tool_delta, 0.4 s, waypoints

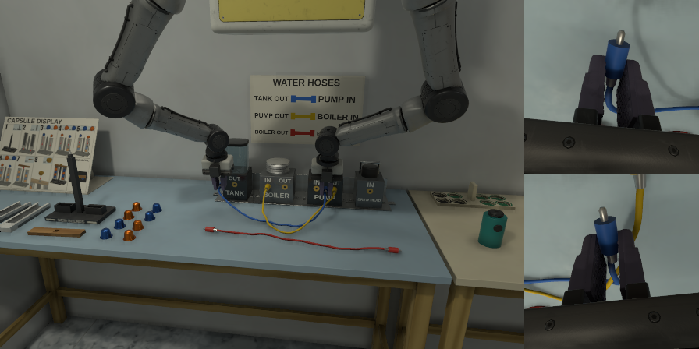R 202 454 1123, 3 98 18, 99 0 -15, 15. L -146 454 1177, 3 98 19, 99 0 -16, 15. Base. Camera 549, 0 34 94, 100 1 0

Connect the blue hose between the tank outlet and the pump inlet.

R523470523500500500485 L522530523500500500486 B500500500
